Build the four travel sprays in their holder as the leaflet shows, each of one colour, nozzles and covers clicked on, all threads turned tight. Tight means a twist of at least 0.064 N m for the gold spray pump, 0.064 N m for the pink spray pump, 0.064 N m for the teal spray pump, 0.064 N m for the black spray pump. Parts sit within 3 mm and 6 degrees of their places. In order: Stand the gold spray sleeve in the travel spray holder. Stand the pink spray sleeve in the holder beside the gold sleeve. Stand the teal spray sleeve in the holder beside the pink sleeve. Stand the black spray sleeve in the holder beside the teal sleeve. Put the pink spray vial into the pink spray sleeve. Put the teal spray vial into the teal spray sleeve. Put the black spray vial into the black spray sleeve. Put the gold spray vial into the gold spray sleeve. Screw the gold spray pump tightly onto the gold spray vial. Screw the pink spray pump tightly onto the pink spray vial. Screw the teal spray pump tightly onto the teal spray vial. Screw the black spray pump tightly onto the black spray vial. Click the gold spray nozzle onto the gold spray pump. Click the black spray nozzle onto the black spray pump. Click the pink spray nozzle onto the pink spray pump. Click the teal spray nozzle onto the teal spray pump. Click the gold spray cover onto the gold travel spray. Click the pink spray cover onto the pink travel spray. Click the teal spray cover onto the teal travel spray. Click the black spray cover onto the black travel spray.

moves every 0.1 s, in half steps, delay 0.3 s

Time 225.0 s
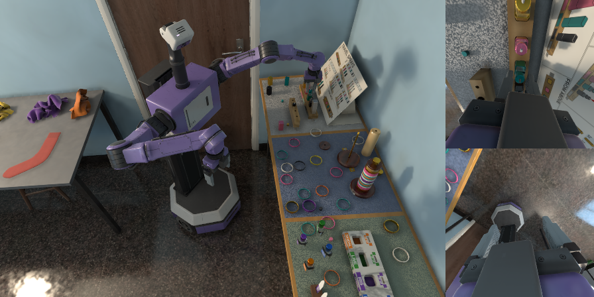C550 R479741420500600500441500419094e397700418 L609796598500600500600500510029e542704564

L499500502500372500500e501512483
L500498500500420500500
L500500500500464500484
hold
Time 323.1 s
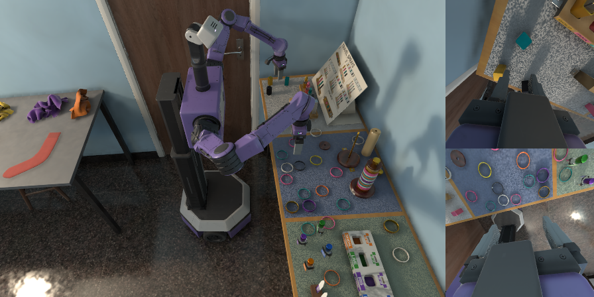C550 R559741454500600500495500400094e491700406 L562798642501600499535499406042e489699647

hold
L498500504
hold
hold
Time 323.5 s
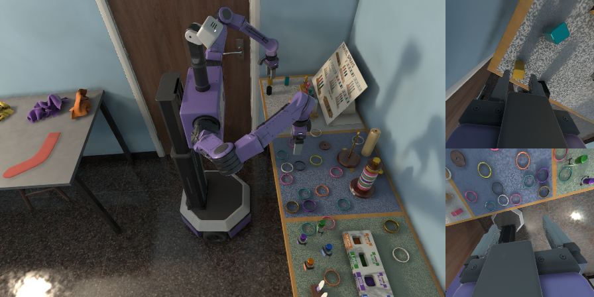C550 R559741453500600500495500400094e491700406 L556800648501600500540500408042e488696645

L500524500e523500493
L503548499e542502487
L503554499e547502485
L503540499e537502487
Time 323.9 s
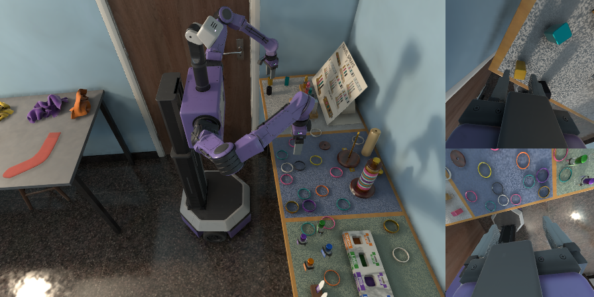C550 R559741453500600500495500400094e491700406 L556800648500600500540500408042e488695645

L502518501500500500500e520500492
L500506500500500500460
L500500500500500500460
L500500500500500500463
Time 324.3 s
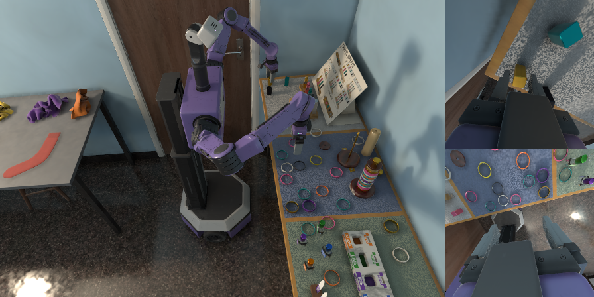C550 R560741453500600500495500400094e491700406 L556808648500600500540500408042e495696642

hold
L500496500
L505476498500502500500
L514448493500504500500e498468477
L546410482500510500500e506460465
